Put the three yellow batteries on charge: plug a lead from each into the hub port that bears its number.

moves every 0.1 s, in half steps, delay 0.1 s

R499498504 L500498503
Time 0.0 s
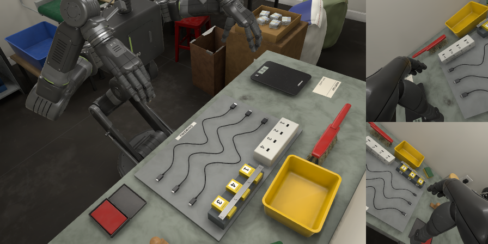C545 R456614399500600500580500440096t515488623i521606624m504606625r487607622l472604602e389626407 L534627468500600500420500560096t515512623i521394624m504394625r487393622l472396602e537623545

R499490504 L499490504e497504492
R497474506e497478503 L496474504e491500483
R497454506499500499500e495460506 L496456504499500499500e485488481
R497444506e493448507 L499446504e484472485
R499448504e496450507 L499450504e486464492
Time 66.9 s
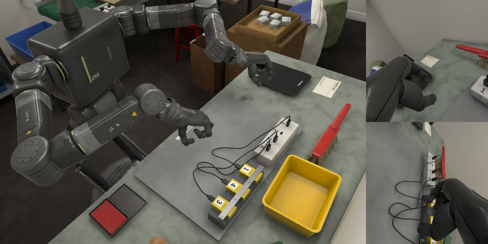C545 R496661389516595474589497545013t518527606i518567608m506544574r490541566l479539560e401629353 L557657454536593489414528458015t515474625i515433626m506456575r490460566l479461559e509624528

hold
hold
hold
hold
hold
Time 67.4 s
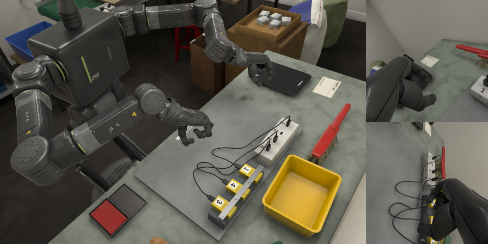C545 R496661389516595474589497545013t518527606i518567608m506544574r490541566l479539560e401629353 L557657454536593488414528458015t515474625i515433626m506456575r490460566l479461559e509624528

done
